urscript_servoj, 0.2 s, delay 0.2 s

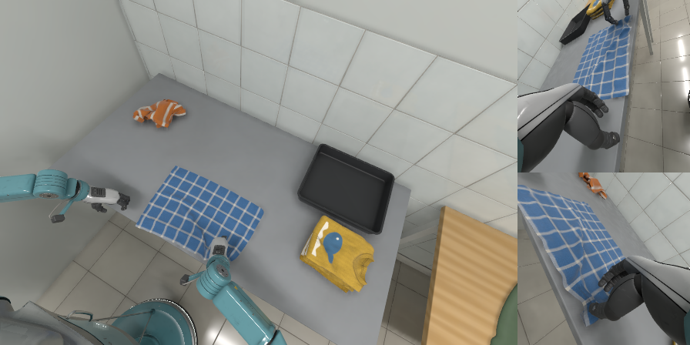R joints 91 55 -82 128 54 -71 55, 497 -161 823, -5 -2 -100, 92 38 -5, 35, tips 15 22 124, 21 72 126, 4 72 125. L joints 104 73 -89 126 85 -64 10, 458 252 849, -12 12 -98, -70 70 17, 43, tips 15 -18 124, 21 -76 125, 4 -76 126. Torso joints 165. Base. Camera 406 -290 1692, 45 15 -88, 45 -89 7
servoj([1.5945, 0.9514, -1.4360, 2.2401, 0.9434, -1.2393, 0.9599]) # right
rq_move(162) # right
set_thumb([0.015, 0.022, 0.124]) # right
set_index([0.021, 0.072, 0.126]) # right
set_middle([0.004, 0.072, 0.125]) # right
servoj([1.8095, 1.2666, -1.5460, 2.2064, 1.4840, -1.1087, 0.1708]) # left
rq_move(140) # left
set_thumb([0.015, -0.018, 0.124]) # left
set_index([0.021, -0.076, 0.125]) # left
set_middle([0.004, -0.076, 0.126]) # left
set_torso([0.165])
set_base([0.000, 0.000, 0.0000])

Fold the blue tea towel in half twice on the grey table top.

servoj([1.6049, 1.0281, -1.4186, 2.2029, 1.1102, -1.0702, 0.6028]) # right
rq_move(161) # right
set_thumb([0.015, 0.021, 0.125]) # right
set_thumb([0.015, -0.017, 0.124]) # left
set_middle([0.004, -0.077, 0.125]) # left
